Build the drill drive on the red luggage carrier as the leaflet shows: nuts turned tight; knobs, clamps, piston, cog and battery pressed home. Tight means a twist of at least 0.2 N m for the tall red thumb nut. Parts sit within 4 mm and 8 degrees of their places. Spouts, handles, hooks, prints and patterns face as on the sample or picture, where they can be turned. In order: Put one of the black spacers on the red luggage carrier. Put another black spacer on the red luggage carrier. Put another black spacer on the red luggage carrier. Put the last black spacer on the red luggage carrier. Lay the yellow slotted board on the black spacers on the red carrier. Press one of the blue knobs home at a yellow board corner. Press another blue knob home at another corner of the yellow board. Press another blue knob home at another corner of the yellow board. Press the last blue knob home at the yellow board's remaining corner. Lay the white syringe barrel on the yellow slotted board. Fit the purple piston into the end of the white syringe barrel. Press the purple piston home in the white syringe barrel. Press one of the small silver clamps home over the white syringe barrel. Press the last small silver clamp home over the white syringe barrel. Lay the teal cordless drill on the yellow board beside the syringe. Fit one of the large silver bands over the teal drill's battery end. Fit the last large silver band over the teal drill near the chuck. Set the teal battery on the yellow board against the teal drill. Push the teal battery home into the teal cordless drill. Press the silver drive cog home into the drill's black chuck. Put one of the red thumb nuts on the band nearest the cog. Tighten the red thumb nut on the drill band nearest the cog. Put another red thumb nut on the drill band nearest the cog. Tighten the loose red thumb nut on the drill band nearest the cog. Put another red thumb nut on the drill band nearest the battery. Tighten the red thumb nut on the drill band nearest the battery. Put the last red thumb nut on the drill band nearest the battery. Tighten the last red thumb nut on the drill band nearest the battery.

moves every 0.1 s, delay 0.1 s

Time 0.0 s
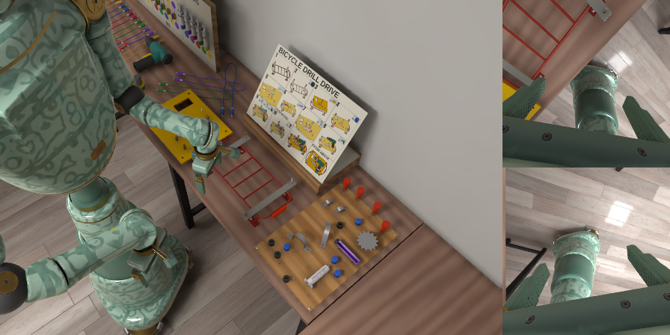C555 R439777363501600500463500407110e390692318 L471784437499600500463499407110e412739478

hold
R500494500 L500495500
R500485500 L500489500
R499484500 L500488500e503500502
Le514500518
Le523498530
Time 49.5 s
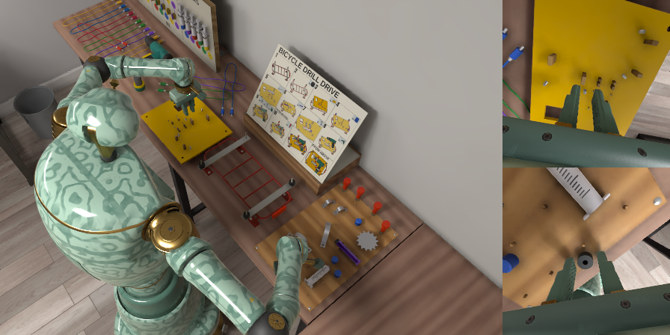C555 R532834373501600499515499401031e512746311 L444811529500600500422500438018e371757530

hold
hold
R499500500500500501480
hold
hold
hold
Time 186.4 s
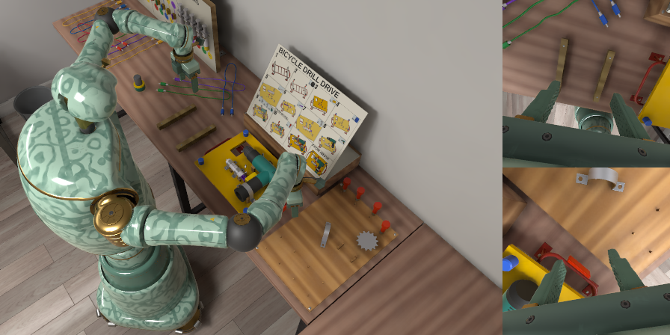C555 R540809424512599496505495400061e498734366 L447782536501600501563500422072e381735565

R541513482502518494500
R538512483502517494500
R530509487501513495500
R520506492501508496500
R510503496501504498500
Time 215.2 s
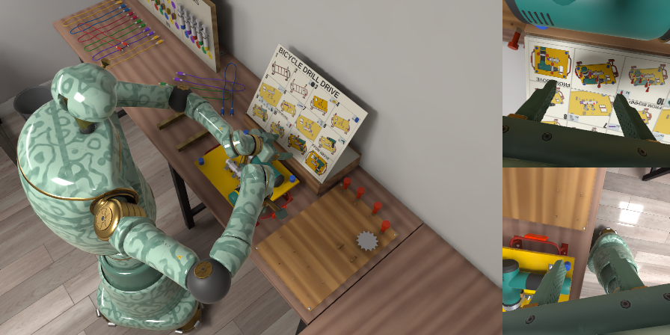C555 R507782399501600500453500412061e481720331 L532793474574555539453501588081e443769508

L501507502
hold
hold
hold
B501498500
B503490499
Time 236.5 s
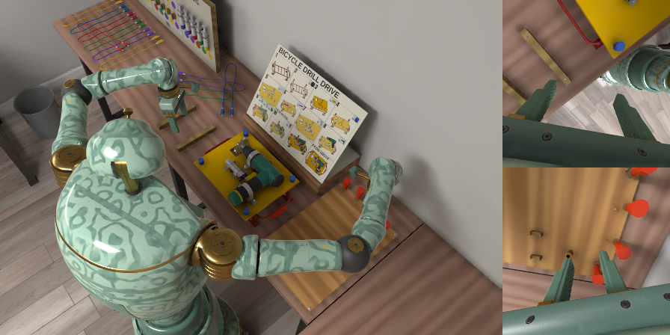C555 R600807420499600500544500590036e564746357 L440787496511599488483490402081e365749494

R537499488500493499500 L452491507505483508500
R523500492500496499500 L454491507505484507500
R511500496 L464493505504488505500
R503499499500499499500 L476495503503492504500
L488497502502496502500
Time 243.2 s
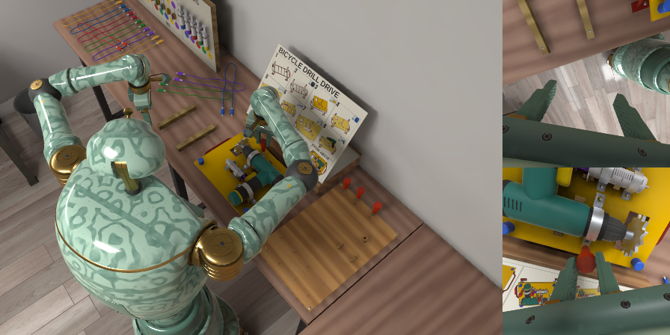C555 R513798482500600501407500536026e537747414 L416782501501600500512500401081e345741487

R499504500
R500505500
R500505499
R500505499
R500505499
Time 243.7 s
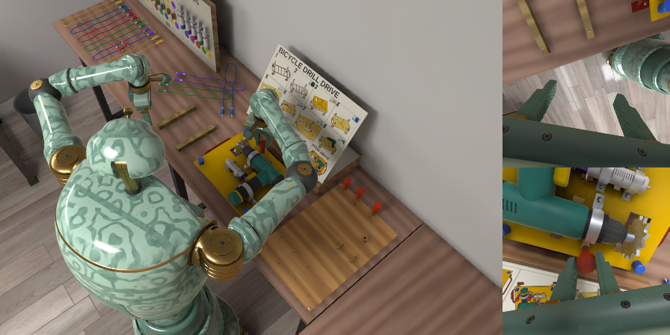C555 R513801482500600501407499536026e537748414 L416782501501600500512500401081e345741487

R500505499
R499499500
hold
hold
hold
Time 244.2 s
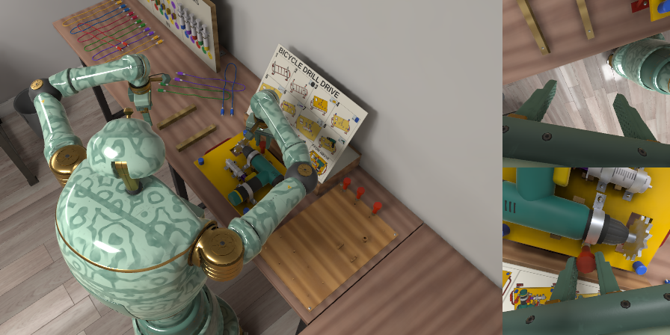C555 R513802482500600501407499536026e537749413 L416782500501600500512500401081e345741487

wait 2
R499499499500522500500
R499499499500543501500
R499499500500551501500
R499499500500552501500
R499499500500552501500
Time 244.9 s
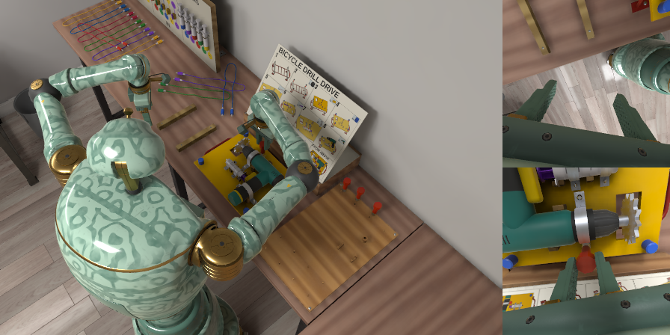C555 R513802482500600501436499577026e538746413 L416782501501600500512500401081e345741487

R499499500500552501500
R499499499500552501500
R499499499500549501500
R499499500500538501500e499489501
R499499500500525501500
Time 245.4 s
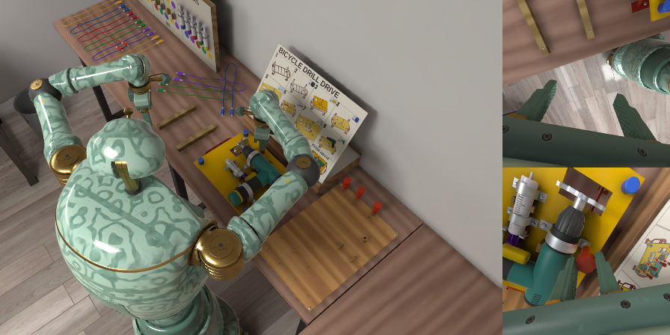C555 R513802482500600501526499596026e538740414 L416782501501600500512500401081e345741487

R499499499500518501500
R499499499500517501500
R499499499500517501500
R499499499500520501500
R499499500500532502500
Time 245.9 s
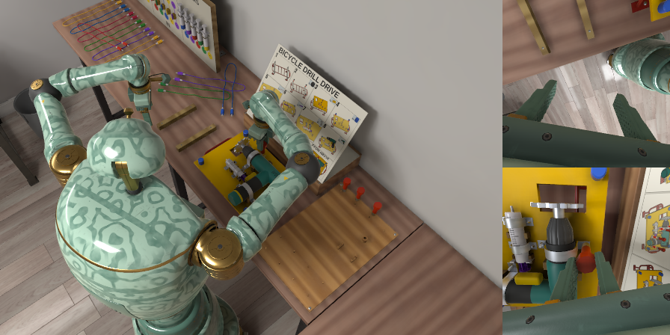C555 R513802482500600501561499579026e538737414 L416782501501600500512500401081e345741487

R499499500499544502500
R499499499499550502500
R499499499499552502500e496485501
R499499499499553502500
R499499499499552501500
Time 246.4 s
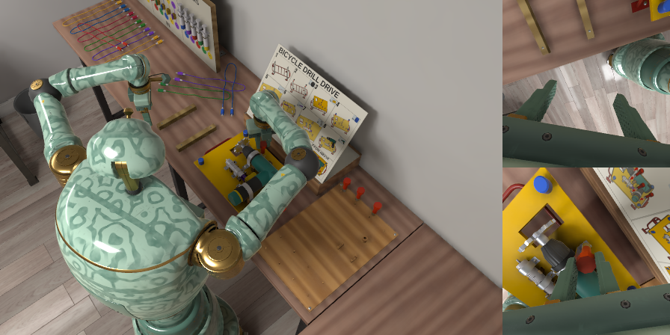C555 R513802482500600501599500512026e536732414 L416782501501600500512500401081e345741487

R499499499499552502500
R499499499500552502500
R499499500500552501500
R499499500500552501500e496494502
R499499499500552502500e501500500
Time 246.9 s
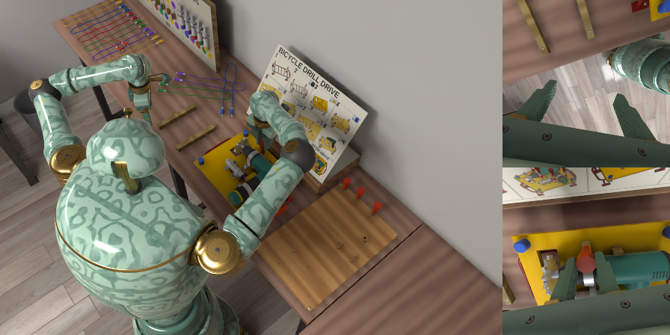C555 R513802482500600501573500432026e533725415 L416782501501600500512500401081e345741487

R499499499500553502500e502502500
R499499500500552501500
R499499500500548501500
R499499500500531501500
hold
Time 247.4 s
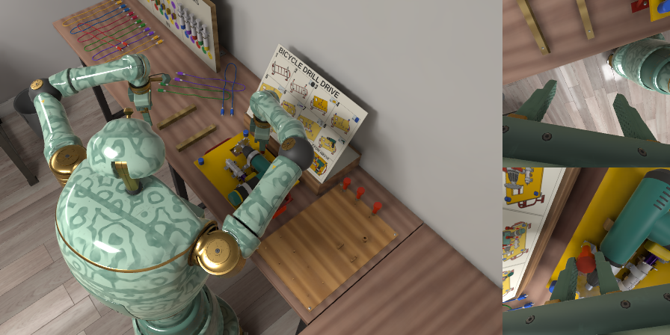C555 R513802482500600501486501401026e532723416 L416782500501600500512500401081e345741487

hold
hold
R499499499500500501510
R499499499500500501509
hold
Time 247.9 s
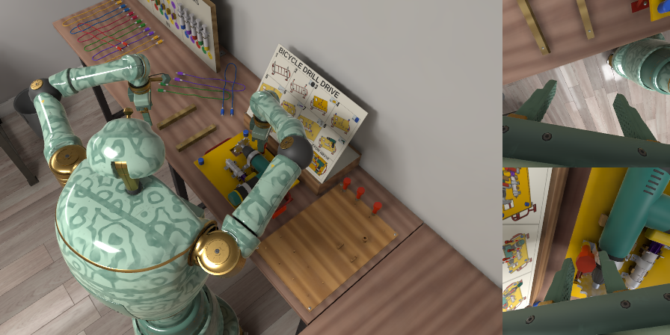C555 R513802482499600501467501405035e531722416 L416782501501600500512500401081e345741487

hold
R500500500500488500500
R500500500501467500500
R500500499501452499500
R500500499501448499500
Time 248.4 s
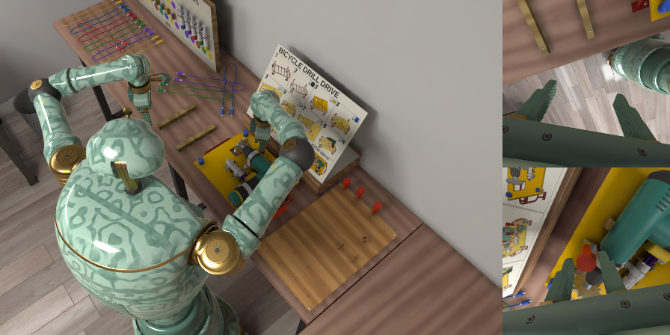C555 R513802482499600501498501400035e533724415 L416782501501600500512500401081e345741487

R500499500500447499500
R500499500500447500500
R500500499500448500500
R500500499501448499500
R500500499501448499500
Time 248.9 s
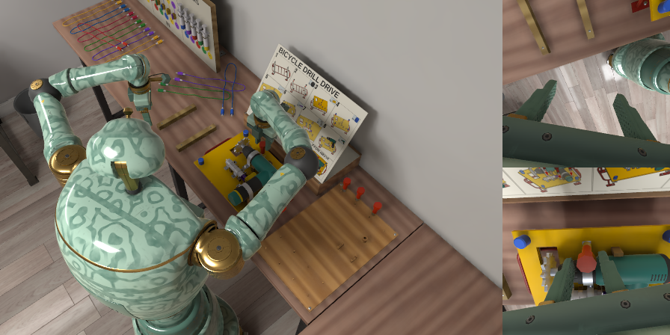C555 R513802482499600501582501443035e536732414 L416782501501600500512500401081e345741487

R500500500501447500500
R500500500500447500500
R500500499500448499500
R499500499501448499500
R499499499501448499500
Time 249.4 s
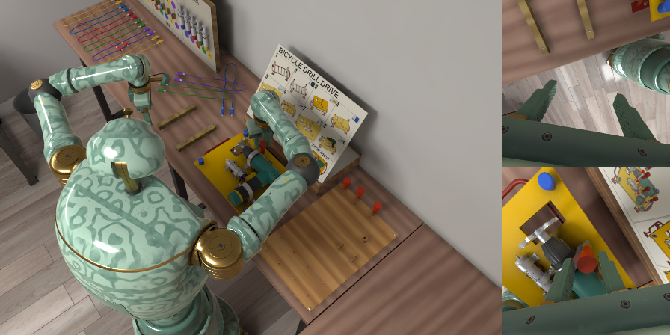C555 R513802482499600501593500537035e538740414 L416782501501600500512500401081e345741487

R500500500501447499500
R500500500500447499500e499509500
R500500500500448500500
R499499499501448500500
R500499499501447499500
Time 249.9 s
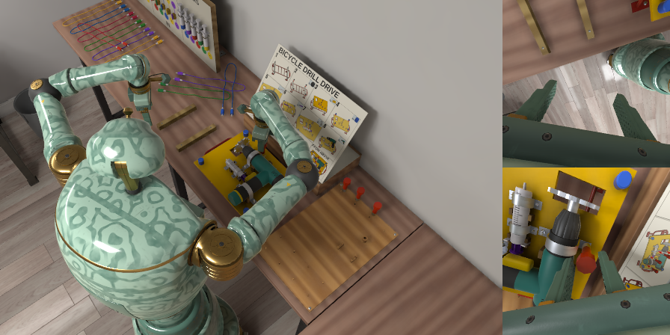C555 R513802482499600501521500598035e538746413 L416782501501600500512500401081e345741487

R500500499501448499500
R499500500500447499500
R500500500500447499500
R500500500501448500500
R500499499501448500500
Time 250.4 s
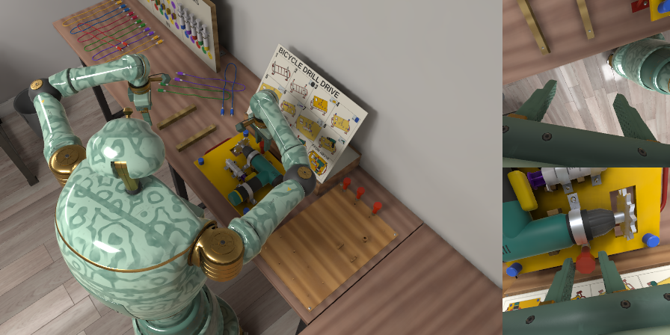C555 R513802482499600501430499572035e537752413 L416782501501600500512500401081e345741487

R500499499501447499500
R500500500501447499500
R499500500500447499500
R500500499500447499500
R500499499501459500500
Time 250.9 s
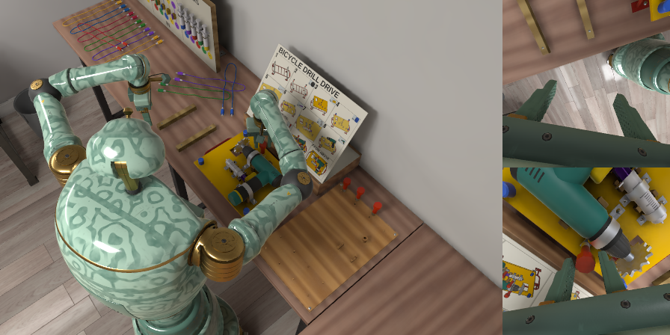C555 R513802482500600501402500482035e535758414 L416782501501600500512500401081e345741487

R500500499500480500500
R500500500500495500500
hold
R500499500500500500482
R500499499
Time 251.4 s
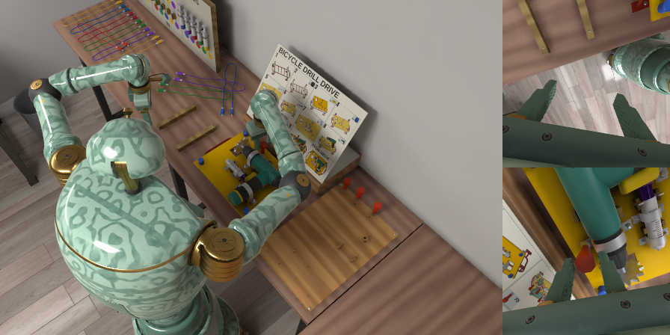C555 R513802482499600501410500456035e534760414 L416782501501600500512500401081e345741487

hold
hold
R499499499500512500500
R499499499500533500500
R499499499500548501500
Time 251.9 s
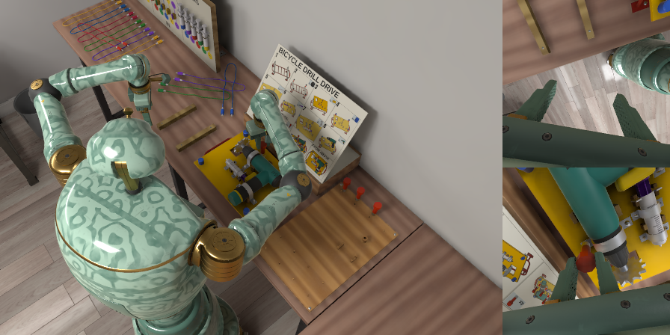C555 R513802482499600501408500461025e535760414 L416782501501600500512500401081e345741487

R499499499500553501500
R499499499499553501500
R499499499499553501500
R499499499499553501500
R499499499499553502500
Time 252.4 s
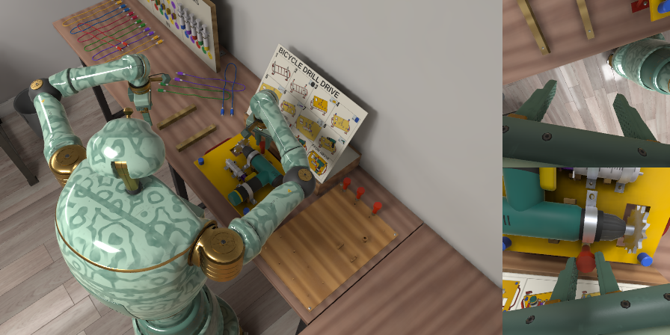C555 R513802483500600501420499560025e537754413 L416782501501600500512500401081e345741487

R498499499500553502500
R498499499500553501500
R498499499500553501500
R498499499500552501500
R498499499500552501500
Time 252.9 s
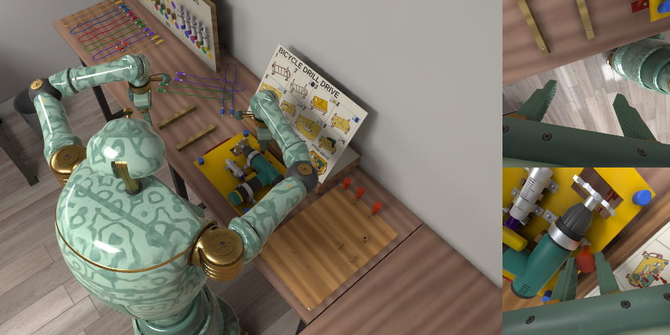C555 R513802482500600501506499600025e538748413 L416782501501600500512500401081e345741487

R498499500500552501500
R498499500500552502500
R498499500500553501500
R498499500500552501500e499486502
R498499500500553501500
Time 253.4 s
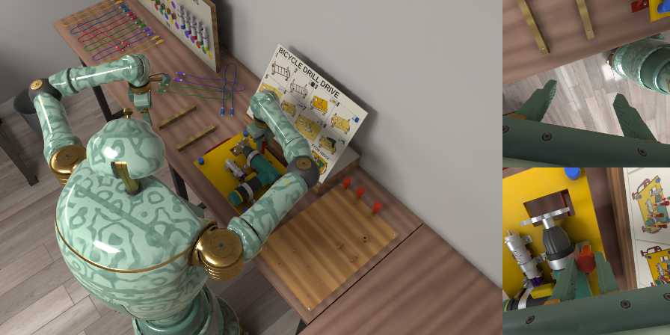C555 R513802482500600501586499551025e538742413 L416782500501600500512500401081e345741487

R499499500500553501500
R499499500499553502500
R499499500499552502500
R499499500500553501500
R499499500500553501500e496484501
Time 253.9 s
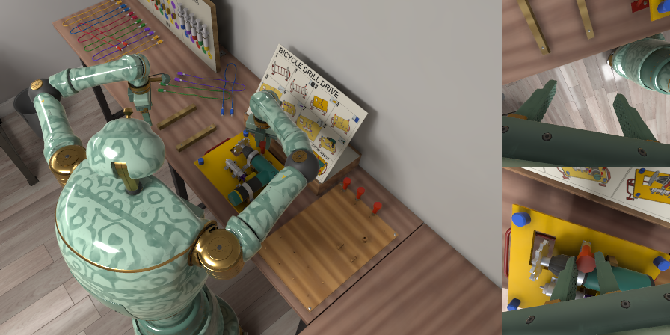C555 R513802482500600501590500457025e537735414 L416782500501600500512500401081e345741487

R499499500500553502500
R499499500500552501500
R499499500500553501500
R500499500500553501500
R500499500500553501500
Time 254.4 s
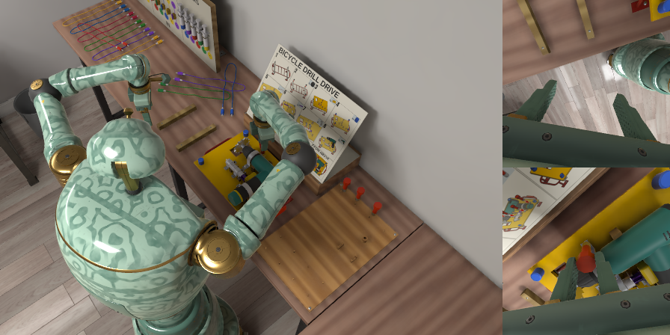C555 R513802482500600500514500401025e534728415 L416782501501600500512500401081e345741487

R500499500500541500500
R500499499500520500500
hold
hold
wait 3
R500499498
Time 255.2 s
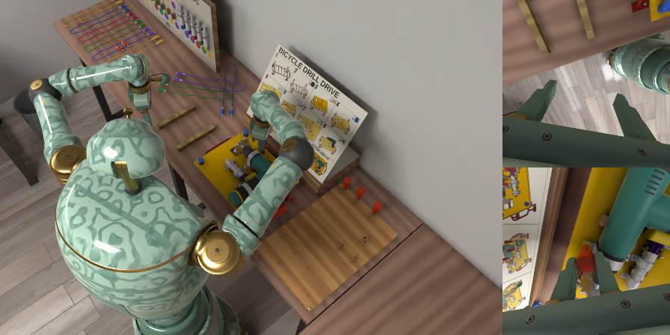C555 R513802482499600501468500405025e532724416 L416782501501600500512500401081e345741487

hold
hold
R500499498500500500510
R500499498500500500509
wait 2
R500499500500489500500
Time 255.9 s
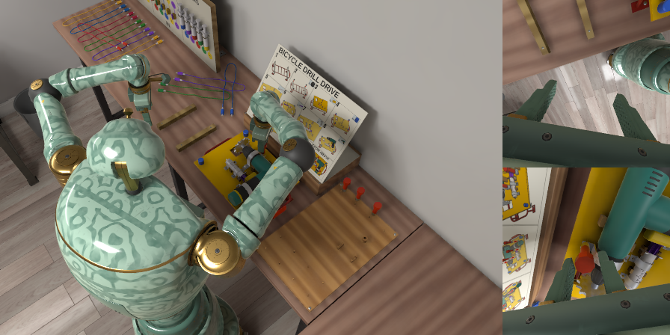C555 R513802482499600501468500405034e533724415 L416782500501600500512500401081e345741487

R499499500501468500500
R500500500501453500500e505510499
R500500499501447499500
R500500499501447499500
R500499500500448499500
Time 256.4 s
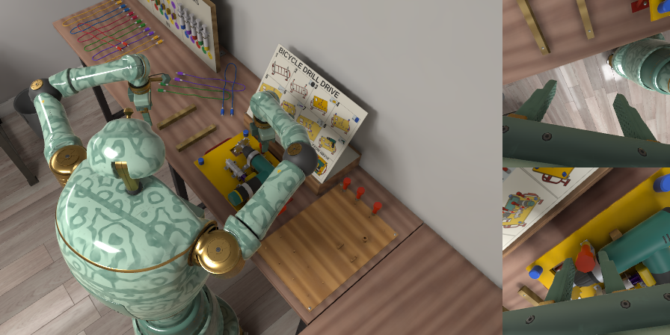C555 R513802482499600501537502407034e535728414 L416782501501600500512500401081e345741487

R500500500500448499500
R500500499500447500500
R500500499501447500500
R500499500501448500500
R500499500501448499500
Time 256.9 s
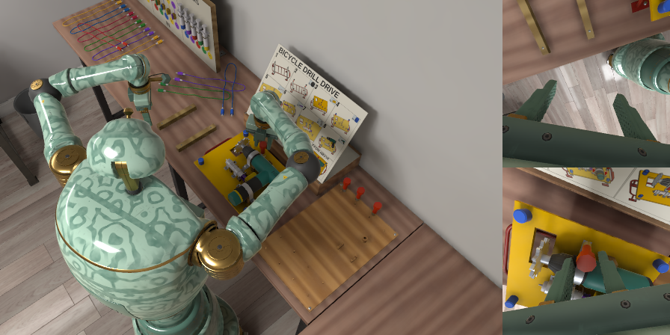C555 R513802482499600501598501479034e538736414 L416782501501600500512500401081e345741487

R500500499501448499500
R499500499500448499500e500509500
R500500500500448499500
R499500500501447499500
R499500499501448500500
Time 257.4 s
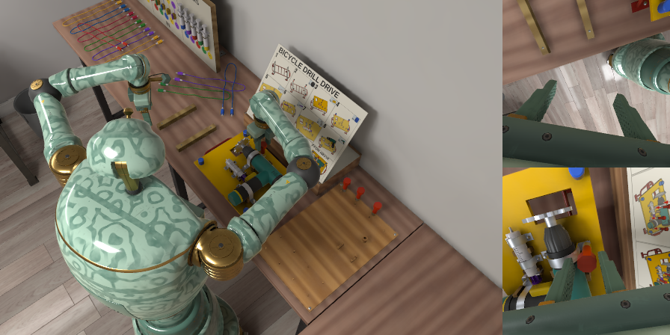C555 R513802482499600501572500570034e538742413 L416782501501600500512500401081e345741487

R500499499500448499500
R500500500500447499500
R500500500501447500500
R500500499501448500500
R500499499501448499500
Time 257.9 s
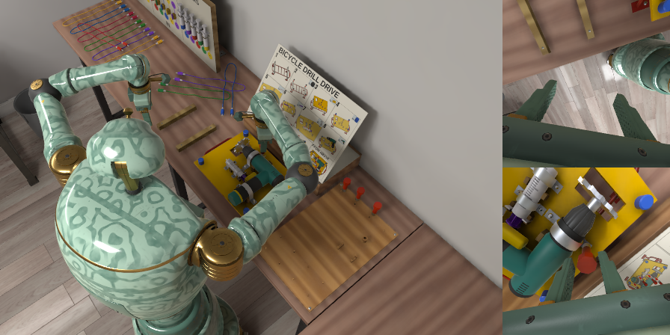C555 R513802482499600501482499598034e538749413 L416782501501600500512500401081e345741487

R500499500501448499500
R499500500500447499500
R500500499500448499500
R500500499501448500500
R500500499501447500500
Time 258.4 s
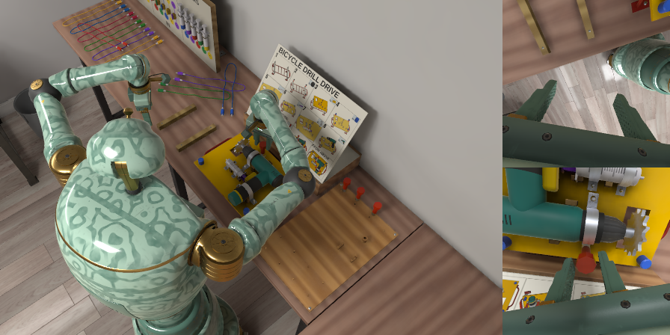C555 R513802482500600501408499540034e537755413 L416782501501600500512500401081e345741487

R500499500501447499500
R500499500501447499500
R499500500500459500500
R499500499500481500500
hold
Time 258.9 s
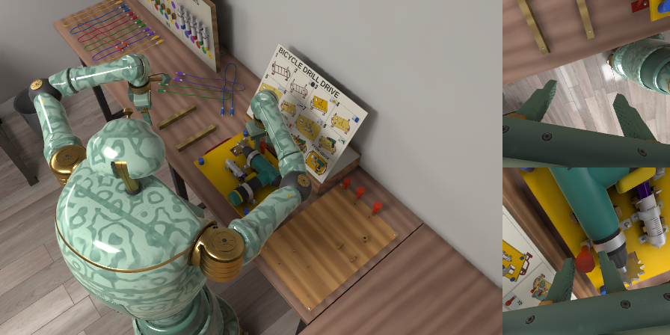C555 R513802482499600501410499457034e535760413 L416782501501600500512500401081e345741487

hold
R500500500500500500482
hold
hold
hold
R499500499500512500500
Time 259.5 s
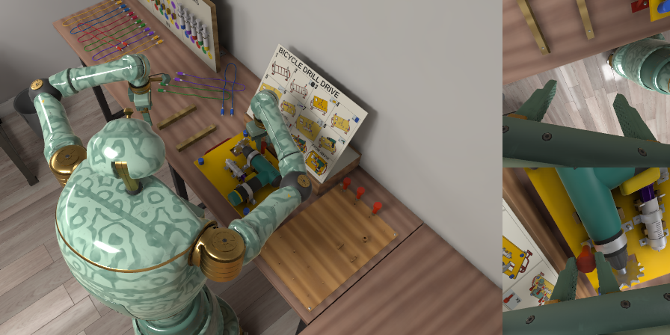C555 R513802482500600501410500456026e535760413 L416782501501600500512500401081e345741487

R499500499500533501500
R499500499499548501500
R499500499499552501500
R499500499499553501500
R499500499499553501500
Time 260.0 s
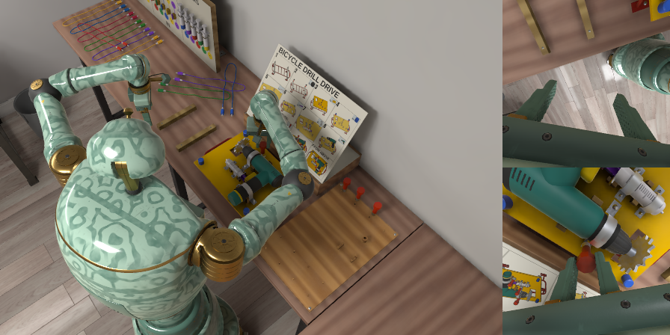C555 R513802482500600501401500515026e536757413 L416782501501600500512500401081e345741487

R499500499500553502500
R499500499500553502500
R499500499499552502500
R500500499500552502500
R500500499500553501500
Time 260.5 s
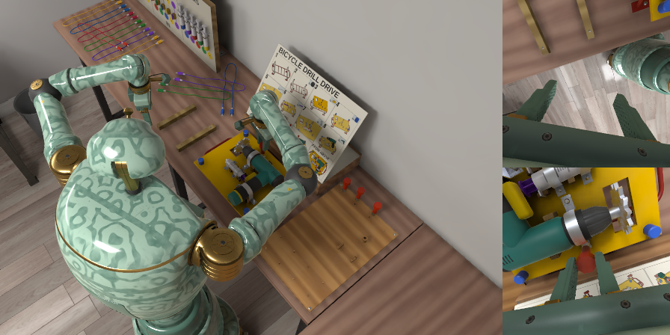C555 R513802482500600501457499590026e538751413 L416782501501600500512500401081e345741487

R500500499499552501500
R500500499499552501500
R500500499499553501500
R500500499499553501500
R500500498499553501500
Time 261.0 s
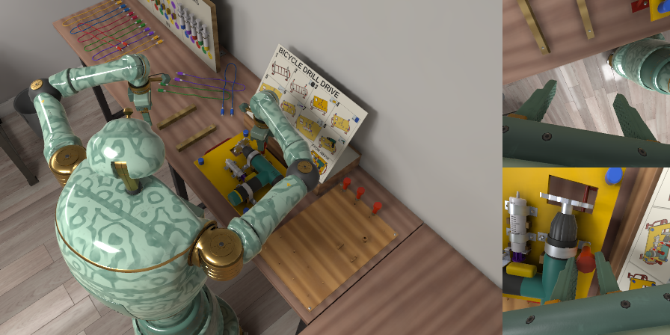C555 R513802482500600501551499586026e538745413 L416782501501600500512500401081e345741487

R500500498499545501500e499487501
R499500498499531501500
R499500498499521501500
R499500498499517501500
R499500498499517502500
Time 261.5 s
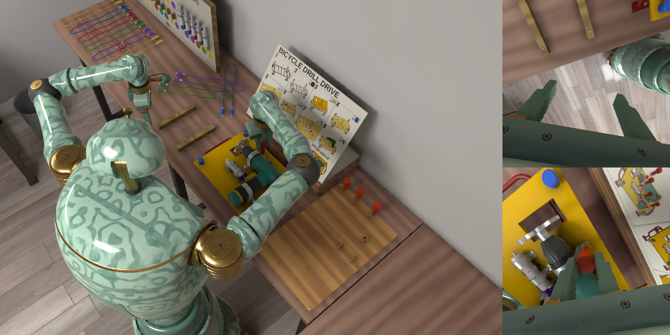C555 R513802482500600502594499534026e538739413 L416782501501600500512500401081e345741487

R499500498499518502500
R499500498499525502500
R499500498499538502500
R499500498499548502500
R499500498499552502500
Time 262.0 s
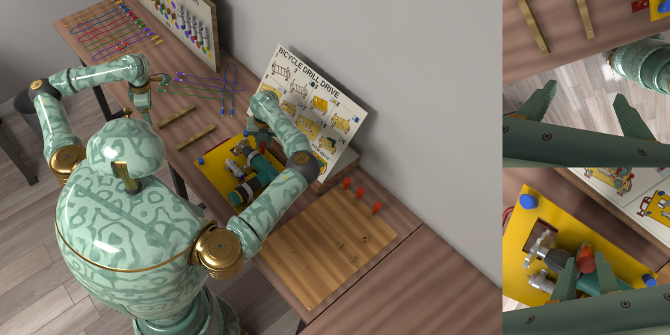C555 R513802482500600501599500485026e537737414 L416782501501600500512500401081e345741487

R499500498499552502500
R499500498500553502500
R499500498500545501500e496486501
R499499499500531501500
R499499499500521501500
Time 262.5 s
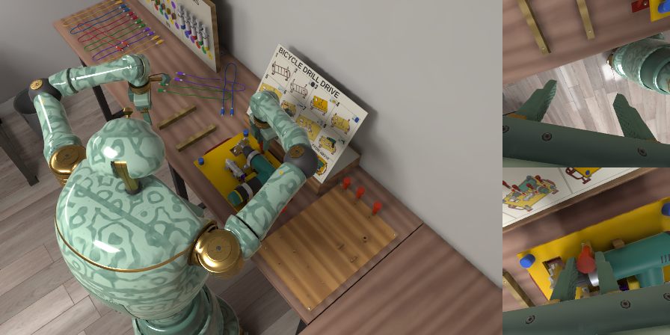C555 R513802482500600501546501411026e535730414 L416782501501600500512500401081e345741487

R499499499500517501500
R499499499500517501500
R499499499500517501500
R499499499500525501500
R499499499500539501500
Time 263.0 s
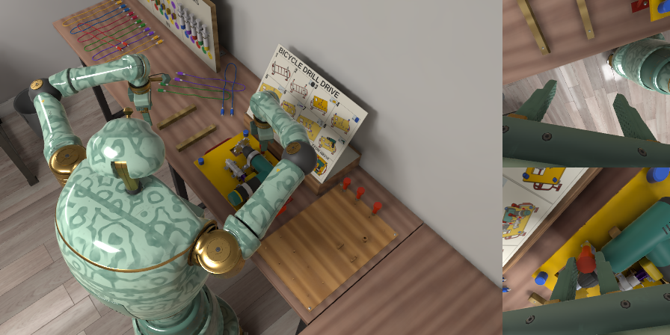C555 R513802482500600501512501401026e534727415 L416782501501600500512500401081e345741487

R499499499500537501500
R499499499500520501500
hold
hold
R499499499500499501510
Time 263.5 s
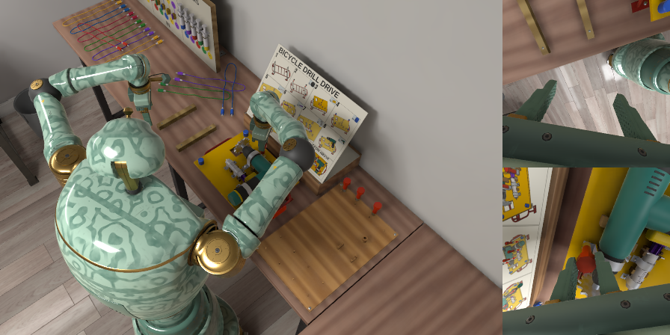C555 R513802482500600501467501406026e533724415 L416782501501600500512500401081e345741487

R499499499500499501509
hold
hold
R500500500500497500500
R500500499500479500500
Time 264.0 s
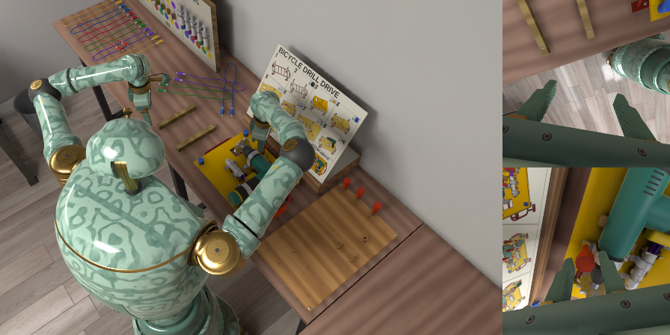C555 R513802482499600501468501405035e533724415 L416782501501600500512500401081e345741487

R500500499500459499500
R500499499501448499500
R500500500501448500500e506511497
R500500500500448500500
R500499500500447499500
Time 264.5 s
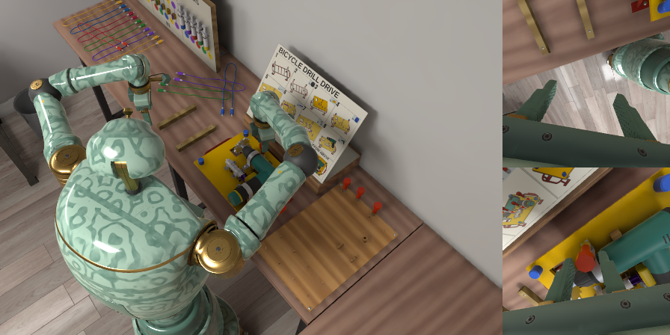C555 R513802482499600501537502407035e536729414 L416782501501600500512500401081e345741487

R500500499501448499500
R499500499501448500500
R500500500500447500500
R500500500500448499500
R500500499501448499500
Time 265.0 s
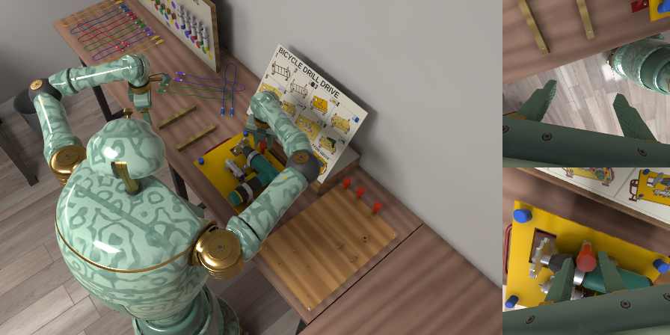C555 R513802482499600501598501479035e538737414 L416782500501600500512500401081e345741487

R500499499501447500500
R500499500501448500500
R499500500501448499500e500508500
R499500500501447499500
R499499499500447499500
